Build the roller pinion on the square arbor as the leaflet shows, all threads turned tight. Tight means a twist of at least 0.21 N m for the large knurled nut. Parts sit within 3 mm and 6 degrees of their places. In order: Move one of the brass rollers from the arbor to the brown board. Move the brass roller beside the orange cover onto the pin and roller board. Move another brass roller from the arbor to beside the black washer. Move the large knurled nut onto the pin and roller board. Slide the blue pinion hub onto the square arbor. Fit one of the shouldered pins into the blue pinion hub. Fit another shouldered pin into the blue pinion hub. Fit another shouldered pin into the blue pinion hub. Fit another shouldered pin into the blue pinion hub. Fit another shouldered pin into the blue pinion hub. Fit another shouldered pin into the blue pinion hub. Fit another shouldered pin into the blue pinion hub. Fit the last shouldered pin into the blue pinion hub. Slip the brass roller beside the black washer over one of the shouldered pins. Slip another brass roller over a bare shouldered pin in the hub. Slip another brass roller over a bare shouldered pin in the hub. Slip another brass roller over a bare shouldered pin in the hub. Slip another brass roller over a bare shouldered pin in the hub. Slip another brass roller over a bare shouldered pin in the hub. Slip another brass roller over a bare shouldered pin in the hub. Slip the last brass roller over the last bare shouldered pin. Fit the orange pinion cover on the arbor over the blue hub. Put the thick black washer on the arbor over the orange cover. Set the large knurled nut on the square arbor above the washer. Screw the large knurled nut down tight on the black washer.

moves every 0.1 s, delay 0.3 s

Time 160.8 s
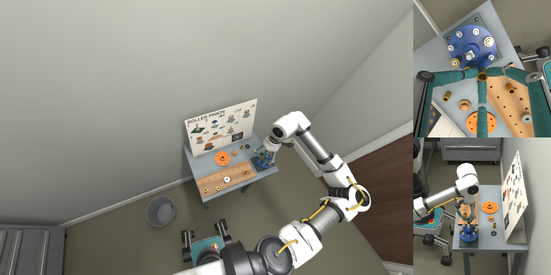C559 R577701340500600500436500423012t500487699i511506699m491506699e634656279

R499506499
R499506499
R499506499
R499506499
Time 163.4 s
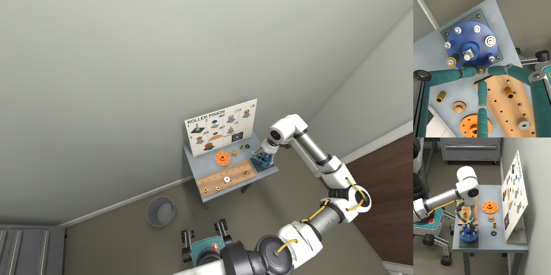C559 R574703339500600500449500414022t500483699i516509700m486509700e634656279

R461523470500458501500
R467525475500467501500
R477523482500478501500
R487515489
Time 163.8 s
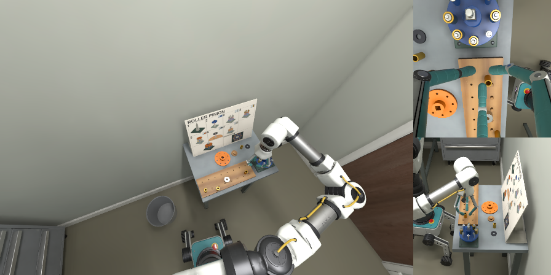C559 R562705330500600500494500400026t500481700i516510700m483510700e632658282

R494508494499495500500
hold
hold
R499499499500500500500
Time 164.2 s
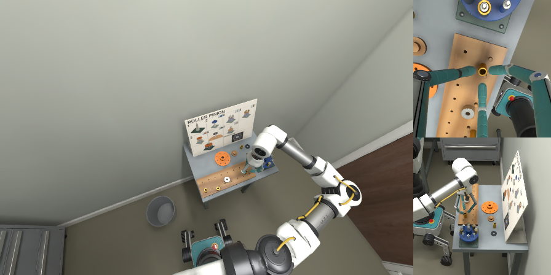C559 R556711326500600500514500401026t500481700i516510700m483510700e631660283

hold
R499502499
R499509499e504497494
R500514499
R500517500
R500514499
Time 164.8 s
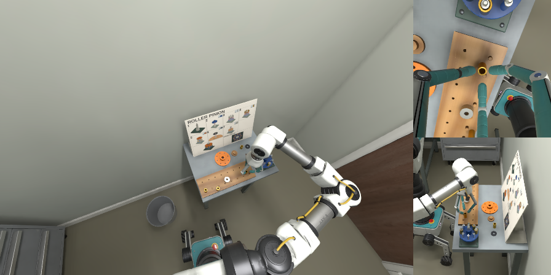C559 R556712325500600500514500401026t500481700i516510700m483510700e631660283

R499509499
hold
hold
hold
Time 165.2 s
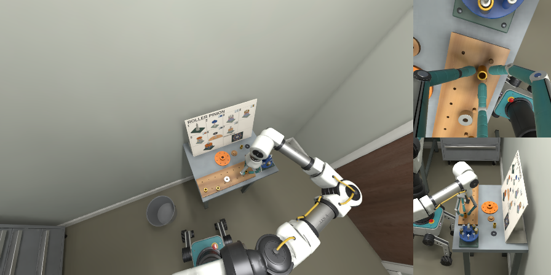C559 R556718326500600500514500401026t500481700i516510700m483510700e632660282

Rt500503500i498499500m502498500
Rt500505500i496497500m504497500
Rt500505500i496497500m504497500
Rt500505500i496497500m505497500
Rt500505500i495498500m505497500
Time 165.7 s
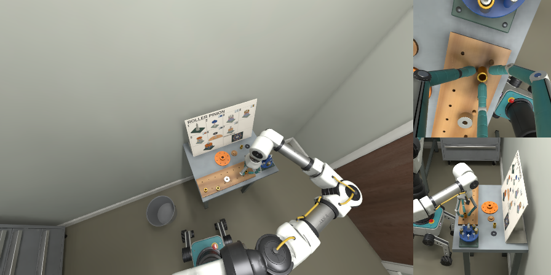C559 R556718326500600500514500401023t500483700i515509700m484509700e632660282

Rt500502499i498499499m502499499
Rt500505498i493496497m507496497
Rt500509496i488493494m512493494
R500498499t500511496i486492494m514492494
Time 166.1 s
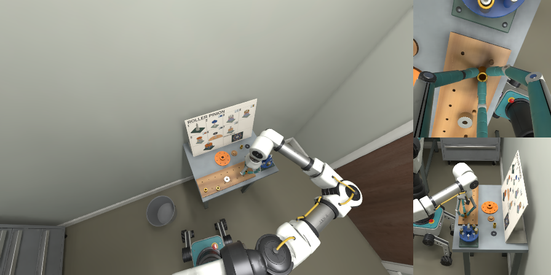C559 R556718326500600500514500401014t500487700i512507700m488507700e632660282

R502490501
R506480505
R516468513i486492495
R526461521
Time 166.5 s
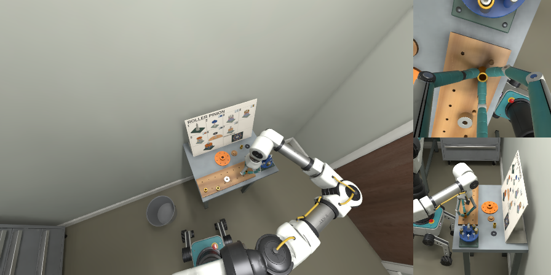C559 R557718326500600500514500401012t500489699i511507699m489506699e632660282

R536456528
R540454532
R542454534
R542455535
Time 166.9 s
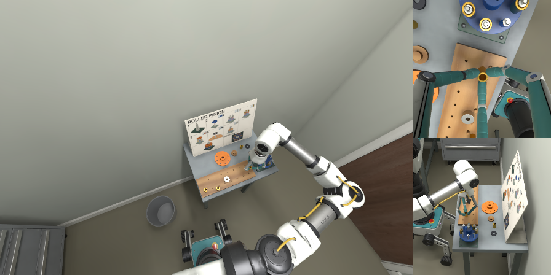C559 R564707332500600500514500401012t500489699i511507699m489506699e633658281

R544458535
R544466535e497487505
R539490530e500490500
R531515524
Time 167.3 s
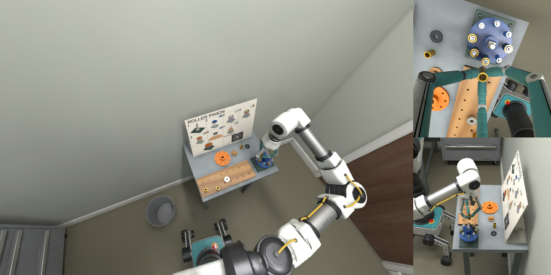C559 R577693344499600499514500401012t500489699i511507699m489506699e632655283

R519531514
R510532507
R502521501i486491494
R499510499
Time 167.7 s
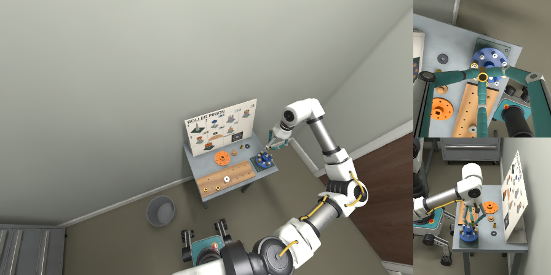C559 R588694353499600499514499401012t500489699i511507699m489506699e632653282

hold
hold
hold
hold
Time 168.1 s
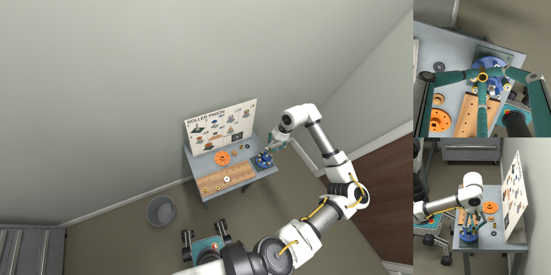C559 R589700353500600500514500401012t500489699i512506699m489506699e633654281

R499499499
R499501499
R499503499
R499505499
R499506499
R499506498
R499506498
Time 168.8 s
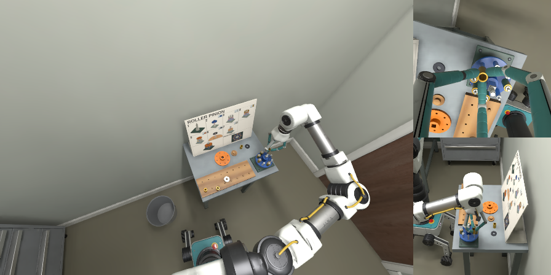C559 R589701354500600500514500401012t500489699i512506699m489506699e633655280

R499506498
R499506499
R499506499
R499506499t500509497m514494495
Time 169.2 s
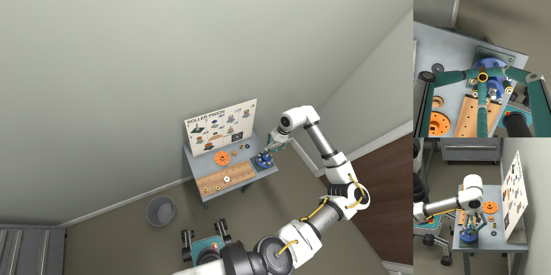C559 R589703353500600500514500401012t500489699i512506699m489506699e633655280

R499506498
R499506498
R499506499
R499506499m512492495
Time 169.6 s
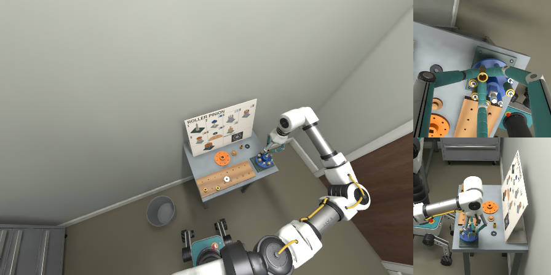C559 R589706353500600500514500401012t500489699i512506699m490507699e633656279

R499506499
R499505499
R499503499
R499501499
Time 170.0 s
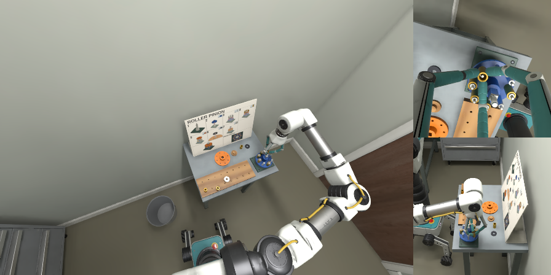C559 R589708353500600500514500401012t500489699i512506699m490507699e634656279

hold
hold
R499498499i486493495m511493496
Rt500504499i494497498m505497498
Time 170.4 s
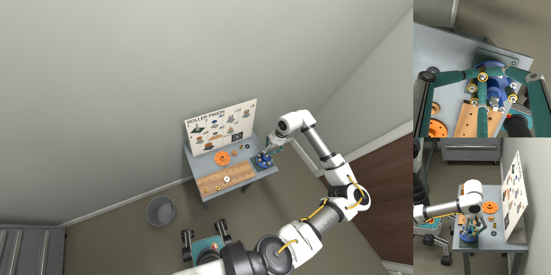C559 R589710353500600500514500401012t500489699i512506699m489506699e634656279

R499497499t500499500i501500500m500501500
R499495499i501500500m499501500
R499488499t500498500i501500500m499501500
R497480500501501500500t500498500i501501500m498501500
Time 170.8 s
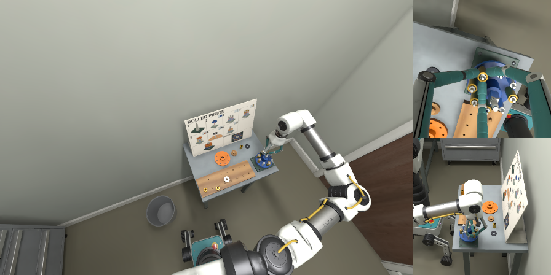C559 R589710353500600500514500401014t500488699i513507699m489507699e634656279

R487471505501502500500t500496500i503502500m497501500
R474470511500503500500t500496500m496501500
R459483518500505500500t500496500m497501500
R449500523500506500500i501501500
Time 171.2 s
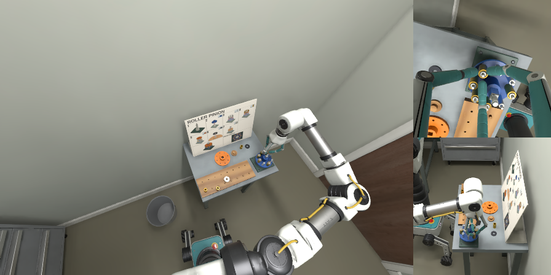C559 R588705354500600500513500401019t500485699i515508700m486509699e633656280

R444516525500506499500e470508539
R444524525500506499500
R446527524500506500500
R450527522501505500500
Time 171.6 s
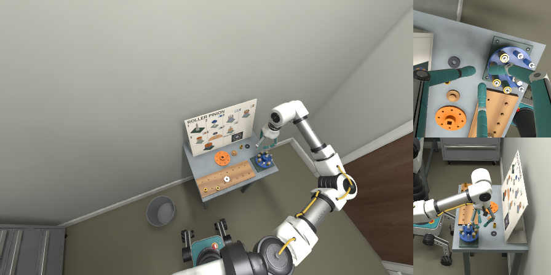C559 R574703361500600500508500400026t500481699i517509700m483509699e625657292

R462525516501504500500
R474521511
R487514504
hold
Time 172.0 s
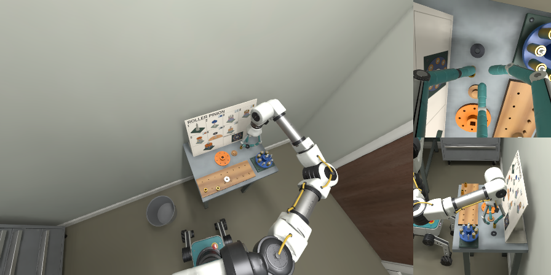C559 R558712368500600500502500400026t500481699i517509700m483509699e615660303

hold
R499499499
hold
hold
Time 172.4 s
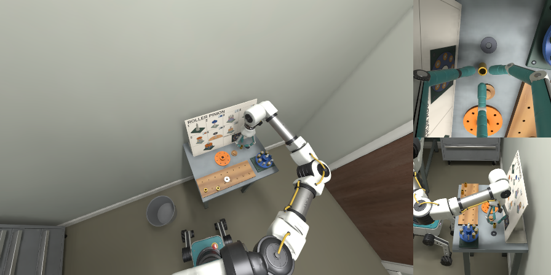C559 R555716369500600500501500400026t500481699i517509700m483509699e613662304

R499505499
R499512498
R500517498
R500517498
R500511498
hold
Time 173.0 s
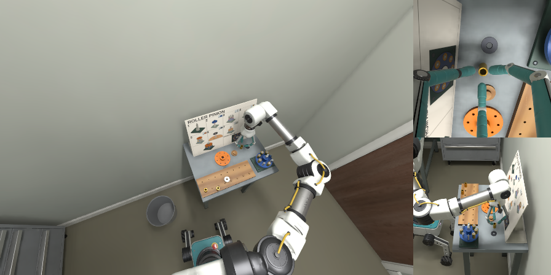C559 R555718370500600500501500400026t500481699i517509700m483509699e613663304

R499501499
hold
hold
hold
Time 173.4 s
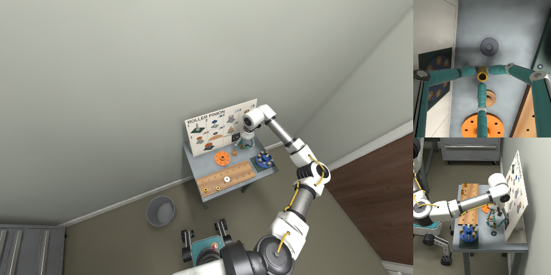C559 R555722369500600500501500400026t500481699i517509700m483509699e614664303

Rt500504500i495498500m504498500
hold
Rt500504500i495497500m504498500
Rt500504500i495497500m504498500
Rt500504500i495497500m504498500
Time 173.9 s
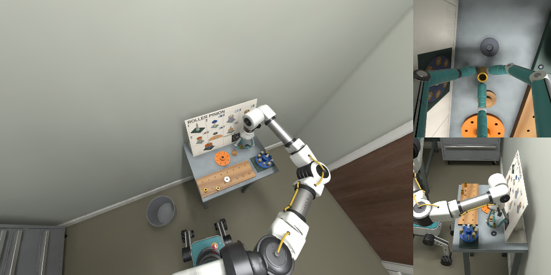C559 R555722369500600500501500400021t500483699i514508700m485508699e614664303

Rt500499500i498499499m501500500
Rt500504499i493496497m505496498
Rt500508497i489493495m511493495
Rt500512496i487492494m514492494
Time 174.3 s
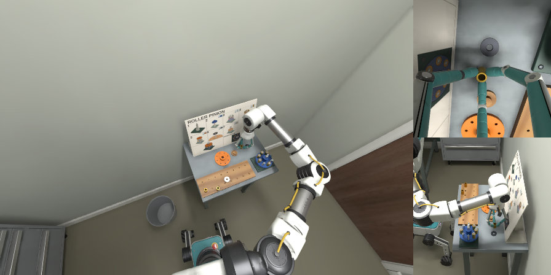C559 R555722369500600500501500400014t500486700i511507701m488507700e614664303

hold
R500492498m512492495
R501481497
R506468491
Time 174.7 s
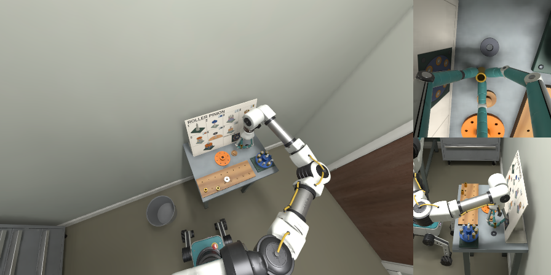C559 R555722369500600500501500400012t500487699i509506699m490507699e614664303

R514458480
R524454467
R533457456
R538462449i489491495m512491495
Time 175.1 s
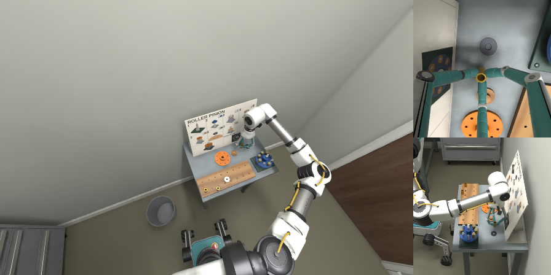C559 R556716368500600500501500400012t500487699i509506699m490506699e615662302

R541467446
R541471445
R541476445
R535487453
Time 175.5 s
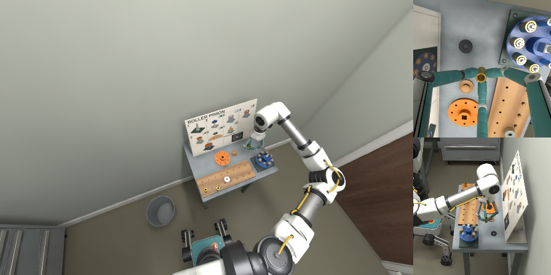C559 R567703355500600501501501400012t500487699i509506699m489506699e627657290

R524501466
R513509481
R505509491
R501504496499500500500
